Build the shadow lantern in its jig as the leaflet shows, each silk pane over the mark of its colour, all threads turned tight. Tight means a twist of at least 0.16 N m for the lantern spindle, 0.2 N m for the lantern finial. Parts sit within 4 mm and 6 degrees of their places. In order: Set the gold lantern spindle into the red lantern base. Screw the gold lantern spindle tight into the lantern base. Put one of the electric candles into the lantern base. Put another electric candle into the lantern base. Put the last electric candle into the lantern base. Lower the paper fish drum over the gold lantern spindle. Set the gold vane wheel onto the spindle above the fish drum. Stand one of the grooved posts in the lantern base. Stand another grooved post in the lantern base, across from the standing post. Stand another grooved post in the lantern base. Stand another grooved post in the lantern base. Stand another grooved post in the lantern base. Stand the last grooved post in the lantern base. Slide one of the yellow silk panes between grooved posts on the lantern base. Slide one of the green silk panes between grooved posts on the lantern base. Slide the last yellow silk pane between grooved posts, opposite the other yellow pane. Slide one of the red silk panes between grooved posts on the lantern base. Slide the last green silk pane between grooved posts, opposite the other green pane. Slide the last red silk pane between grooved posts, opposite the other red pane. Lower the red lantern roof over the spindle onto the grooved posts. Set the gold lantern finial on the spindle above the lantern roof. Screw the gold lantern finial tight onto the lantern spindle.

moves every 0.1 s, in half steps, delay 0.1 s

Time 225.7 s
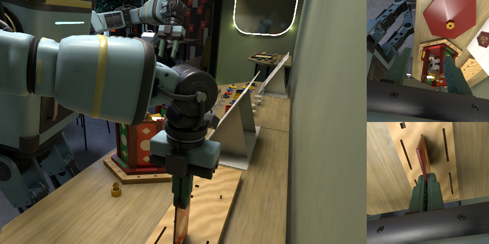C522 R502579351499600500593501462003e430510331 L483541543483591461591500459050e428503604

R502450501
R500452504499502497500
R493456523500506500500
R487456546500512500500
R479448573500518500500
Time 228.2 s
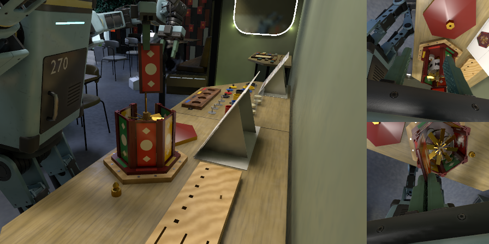C522 R471525464500600499522499402003e454467387 L483541543483591461591500459050e428504604

R488544532503512499500
R495522513
hold
hold
hold
R498502499
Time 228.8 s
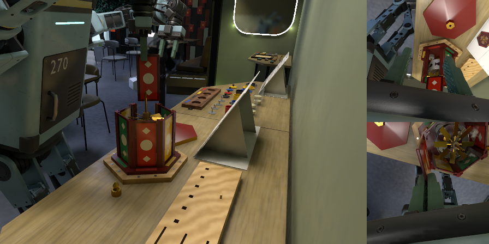C522 R469533470500600500515500401003e457470395 L483541543483591461591499459050e428504604

R494504498
R491504495500502500500
R491504495
R493506497
R494506498
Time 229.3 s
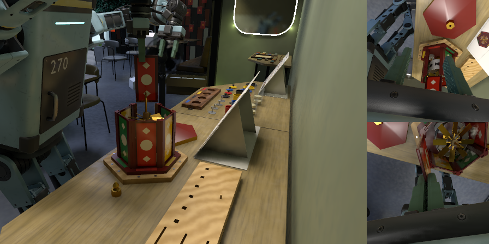C522 R467534469500600500514500401003e457470394 L483541543483591461591499459050e428504604

R498508499
R500510500
R500512500
R500512500
R498510499
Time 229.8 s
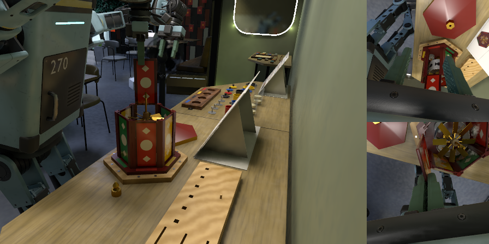C522 R467537469500600500514500401003e457471394 L483541543483591461591499459050e428504604

R498506499
R500502500
hold
hold
R500526500e502502507
R500552500
